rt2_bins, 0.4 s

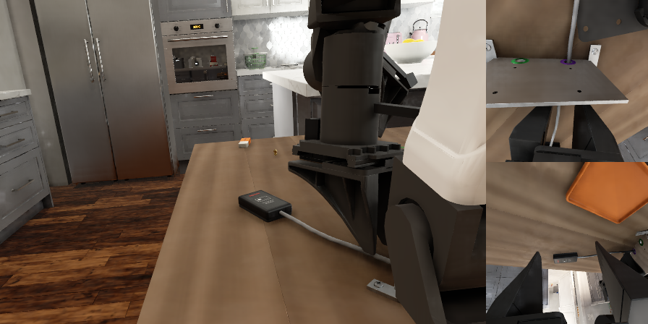R 237 -75 88, 12 45 -88, -97 26 0, 75. L 144 173 30, 1 12 -99, 37 92 12, 28. Camera 72 508 207, 54 -80 -27, -84 -54 -7

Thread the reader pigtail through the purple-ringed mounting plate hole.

0 128 128 128 128 128 128 0 155 116 168 126 126 128 161
